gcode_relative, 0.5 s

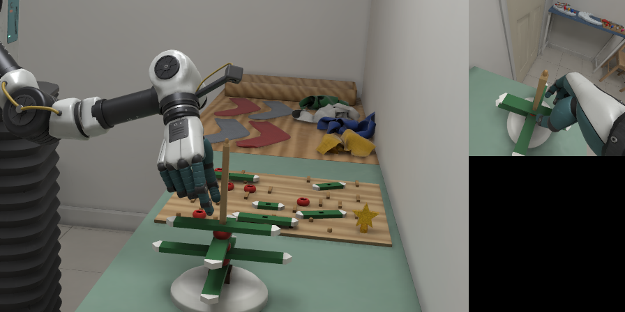R 557 -608 165, 39 -5 -92, -20 -98 -3, 24, tips 15 20 124, 15 74 125, 6 44 74, -10 41 66, -21 39 60. Base. Camera 538 -1584 513, 5 96 -27, 100 -4 5

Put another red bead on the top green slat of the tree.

G91 G1 X-27.4 Y66.4 Z-10.6 A-0.3 B0.7 C-1.4 S23.6
